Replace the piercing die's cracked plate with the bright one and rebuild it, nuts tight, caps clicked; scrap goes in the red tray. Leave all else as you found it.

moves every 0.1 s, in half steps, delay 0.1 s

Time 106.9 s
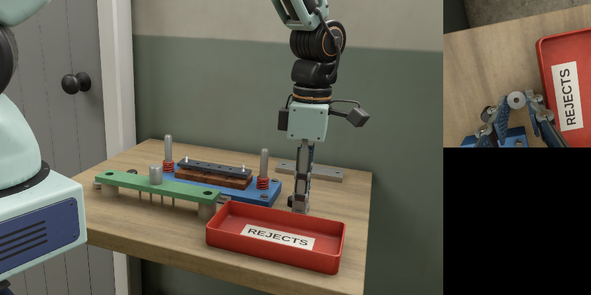C518 R539582412500600499466499406027e487449383

R502516499
R498506501502500499500
R498504501
hold
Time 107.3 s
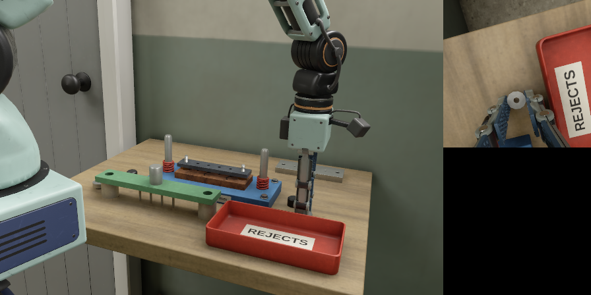C518 R540585412500600500464500407027e488450383

hold
R498504501500500500515
hold
hold
hold
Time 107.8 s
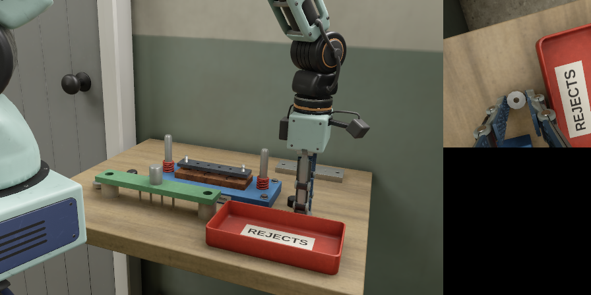C518 R540586412500600500463500407040e488450383

hold
hold
R500492500
R500478500
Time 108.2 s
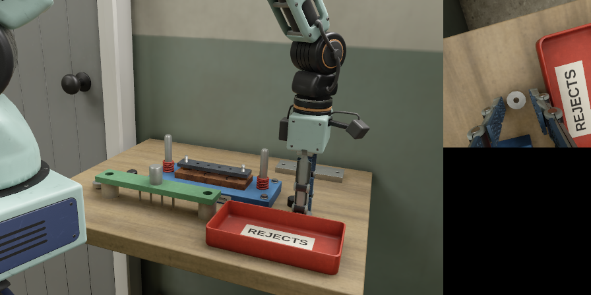C518 R540585412500600500464500407042e488450383

R494464500500500500504
R483450499
R463440503
R443436507
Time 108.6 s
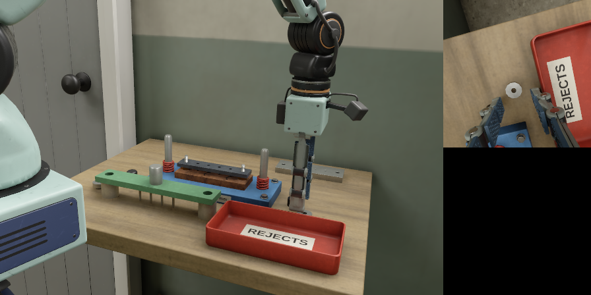C518 R536575412500600500464501407046e481443381

R426440516
R420450524
R417464536
R418476548
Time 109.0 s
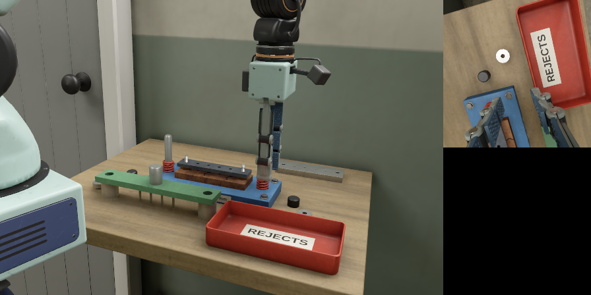C518 R518563417501600500464501407046e465434379

R424490559e471490509
R428504568
R442514570
R454522568
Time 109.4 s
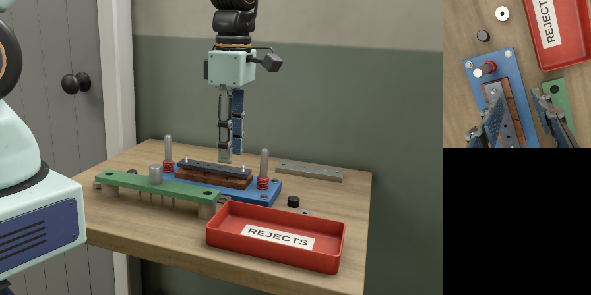C518 R503563431501600500464500407046e460433383

R470524559
R484522543
R491516526
R497508509
